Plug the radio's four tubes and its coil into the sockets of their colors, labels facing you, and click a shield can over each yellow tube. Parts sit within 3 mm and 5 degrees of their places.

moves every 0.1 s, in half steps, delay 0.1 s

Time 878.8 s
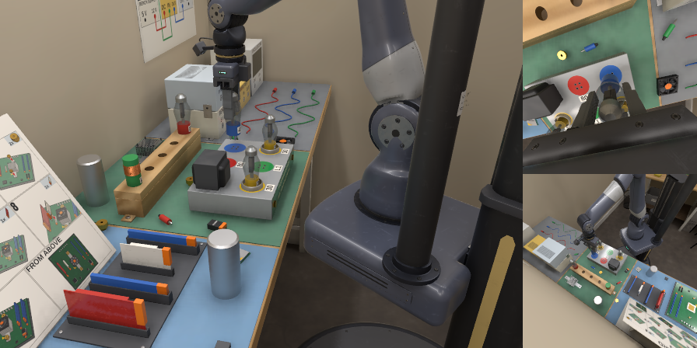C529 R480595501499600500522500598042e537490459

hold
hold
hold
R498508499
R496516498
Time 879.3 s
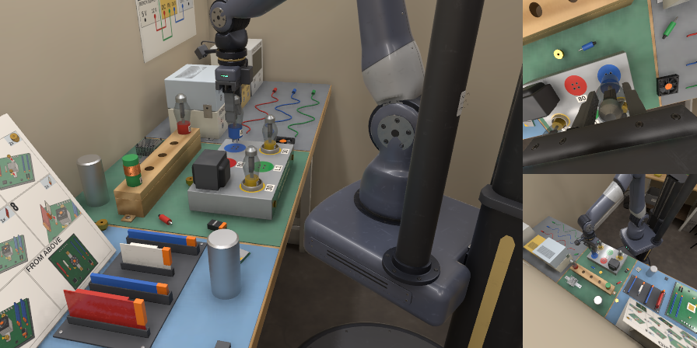C529 R480596501500600500522500597042e537490460

R498518499
R500518500
R502518501
R502518501
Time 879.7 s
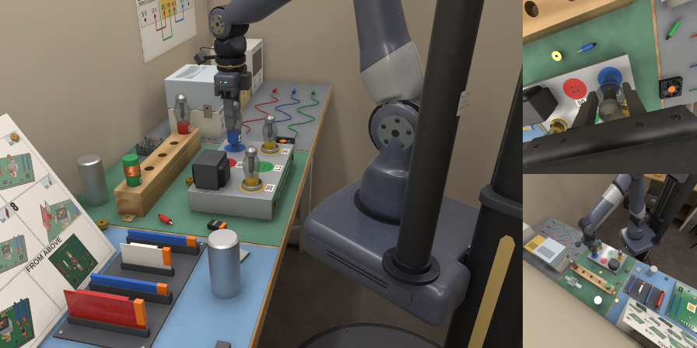C529 R479600501500600500522500597042e535491461

R503518499
R503522499
R502524501
R502526501
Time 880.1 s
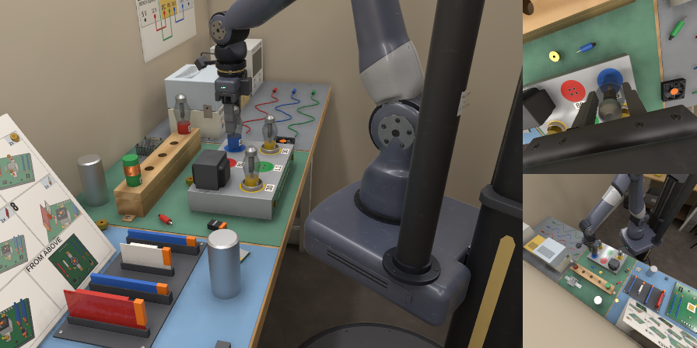C529 R479602501499600500522500598042e534492462

R502520501
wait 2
R502512501
R502506501
R502500501
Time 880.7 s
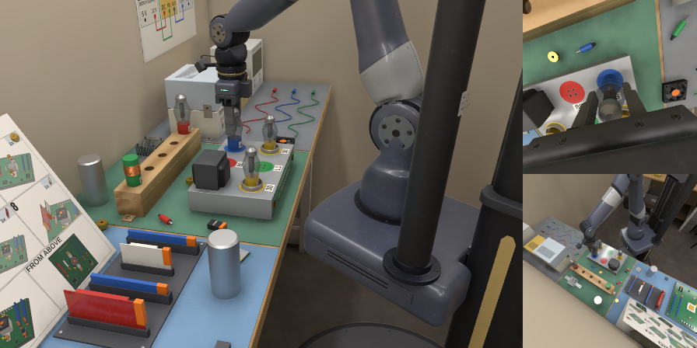C529 R479604501499600500522500598042e533492463

R502496501
hold
R502494501
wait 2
R502494501500500500514
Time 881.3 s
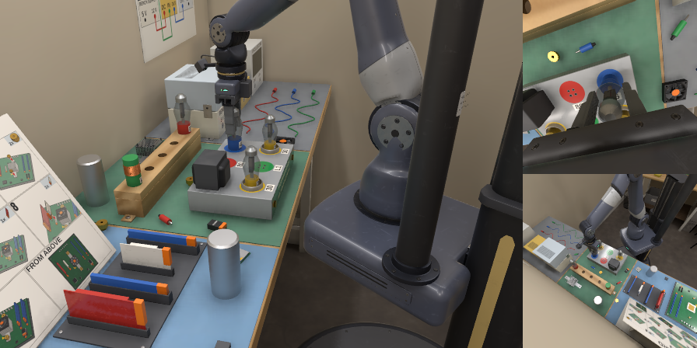C529 R479604501500600500522500598042e533492462

hold
hold
R503500499
hold
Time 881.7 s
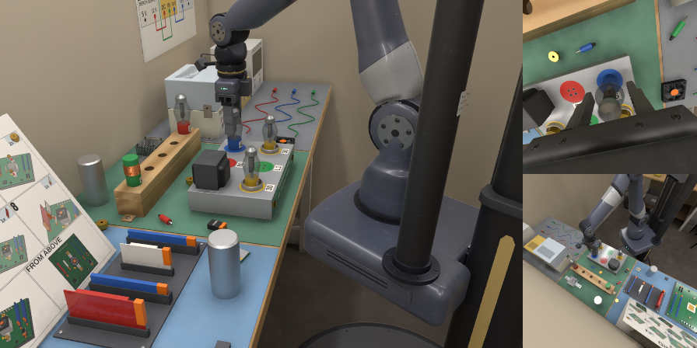C529 R479603501500600500522500598056e533492462

hold
hold
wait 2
R502482501
R502462501
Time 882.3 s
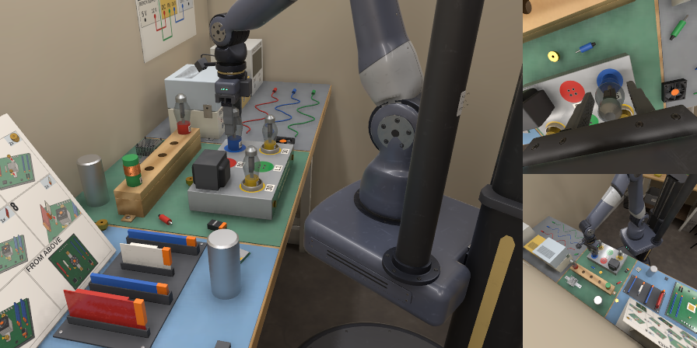C529 R479603501500600500522500598056e533492462

R503432499
R500412500
R484418510500496500500
R463440524500494500500
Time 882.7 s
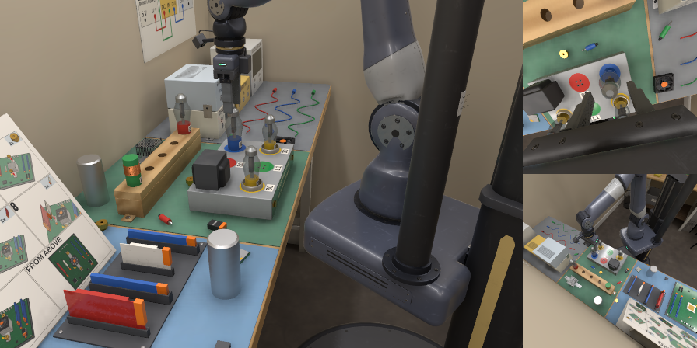C529 R479587501499600500521500598056e539489458

R439468540500490500500
R421490551500484500500
R409498558500482500500
R409498558500484500500
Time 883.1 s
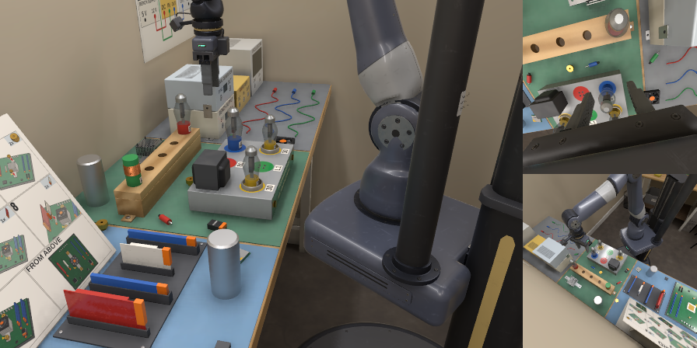C529 R464581511500600500512500599056e531493463

R416498553500484500500
R428500548500486500500
R452508531502490501500
R476518515
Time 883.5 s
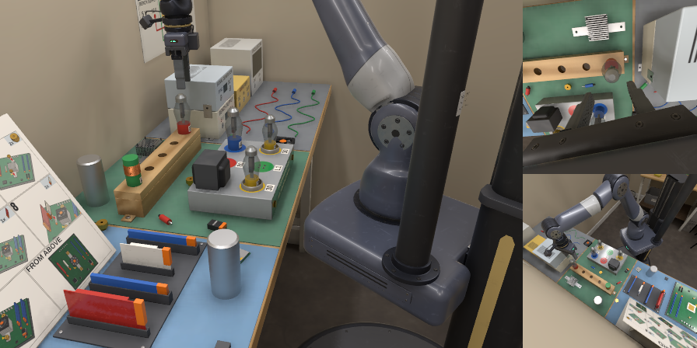C529 R447582522501600500501500600056e516505474

R495512504
R501502503
R502498501499500502500
hold
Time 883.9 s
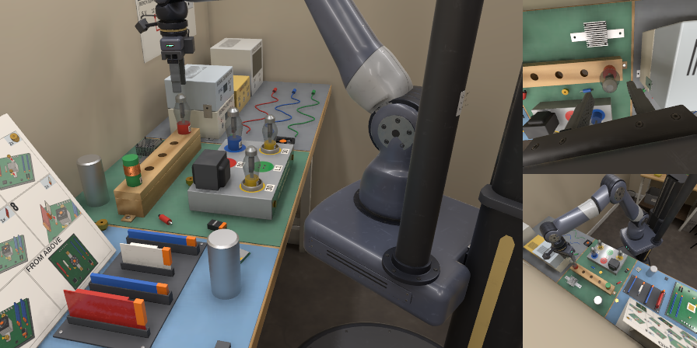C529 R445584523500600500500500600056e513508476

hold
R503508499
R504524497
R503544499
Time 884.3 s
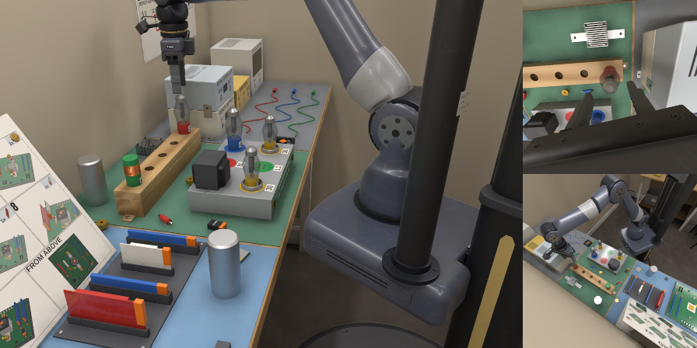C529 R445586523500600500500500600056e513508476

R503558499
R503558499
R503546499
R503532499
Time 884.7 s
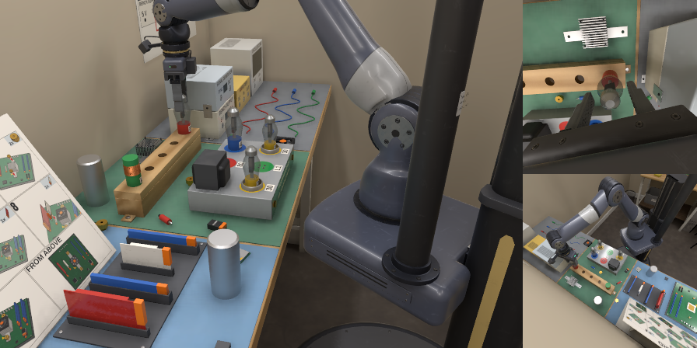C529 R445597523500600500500500600056e511510477

R503524499
R502512501
hold
hold
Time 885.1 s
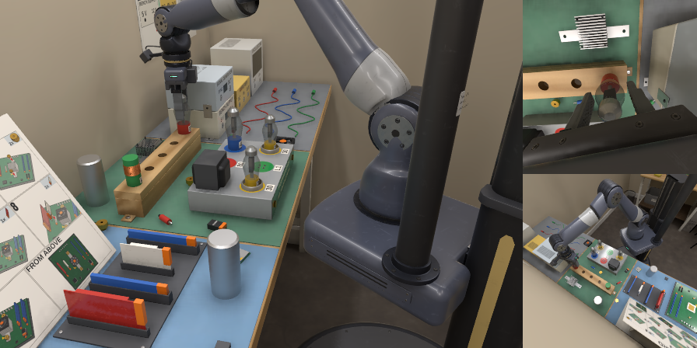C529 R445602523500600500500500600056e509512478

R503498499500500500460
R503498499500500500460
R503498499502500501460
R503498499502500501460
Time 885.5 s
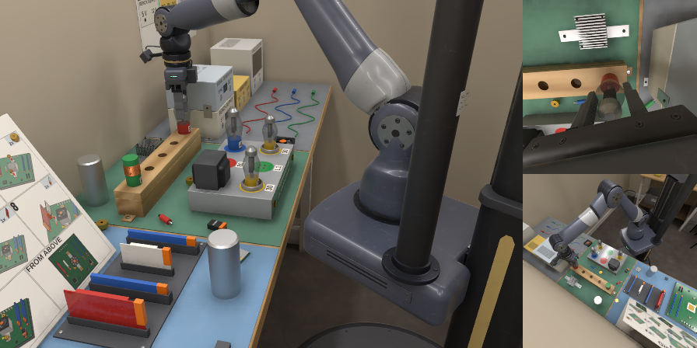C529 R445602523500600500500500600043e509512478

R503498499500500500490
R503498499500500500490
R503498499500500500490
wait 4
R502482501
R503464499
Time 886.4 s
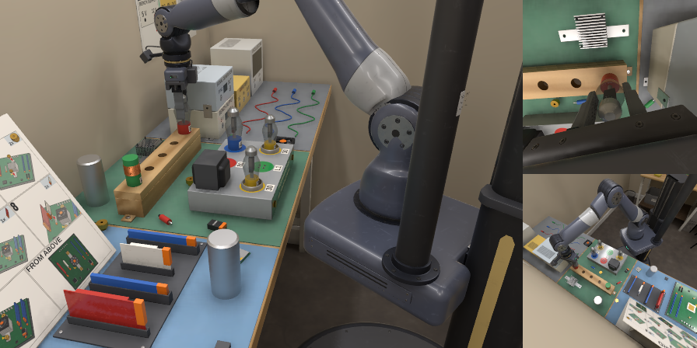C529 R445602523500600500500500600042e510512478

R505442496
R507430490500502500500
R521446473500504500500
R537474451500508500500
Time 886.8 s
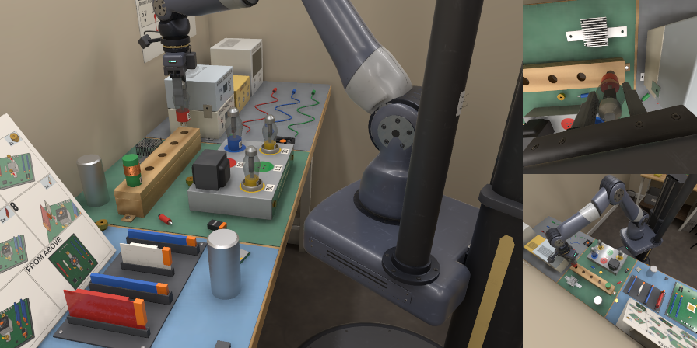C529 R445591522500600500501500600042e512508476

R551494432500510500500
R558504420500510500500
R560510416498512499500
R561510417498512499500
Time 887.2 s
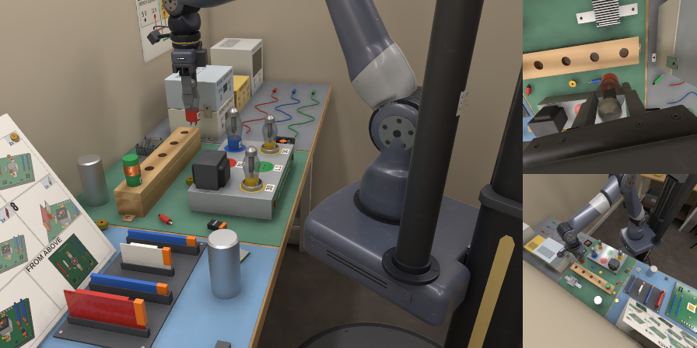C529 R455589508500600501507499600042e522498466

R561510417500512500500
R559510418500512500500
R555510425498510499500
R549512433498510499500
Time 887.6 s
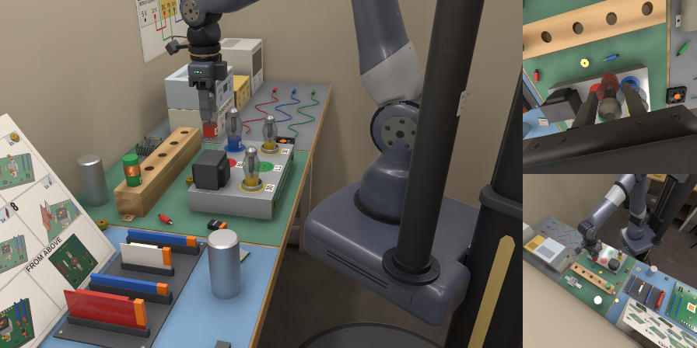C529 R468591490500600501517499599042e533490456

R532516456
R516520481
R505514494
hold
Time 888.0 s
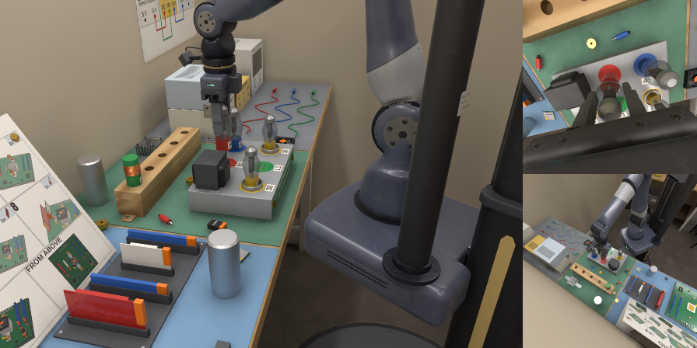C529 R475595480500600501521499598042e538488452

hold
hold
R501508503499502502500
R501516503
R501518503
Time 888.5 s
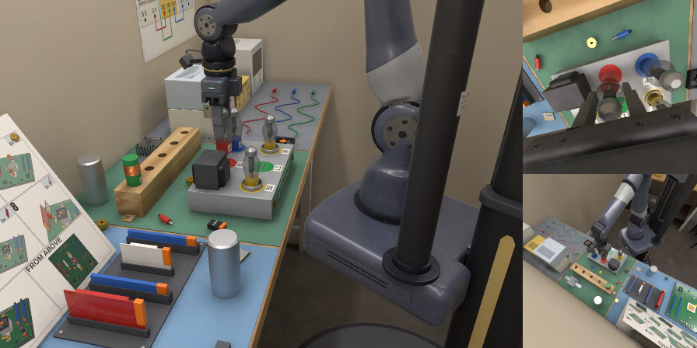C529 R475596480500600500521500598042e538488452

R501518503
R502518501
R502518501
R502518501
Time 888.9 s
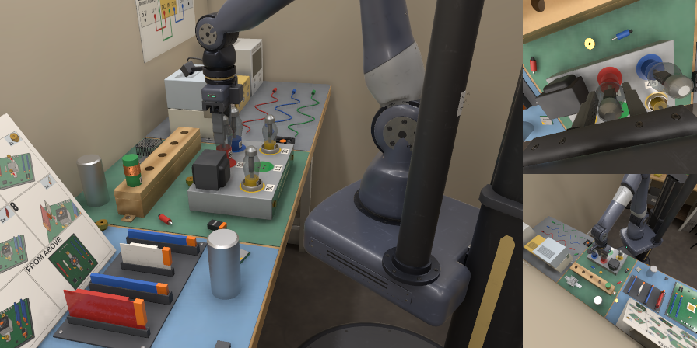C529 R475601480500600500522500598042e536489453

R502524501
R502524501
R502526501
R502518501
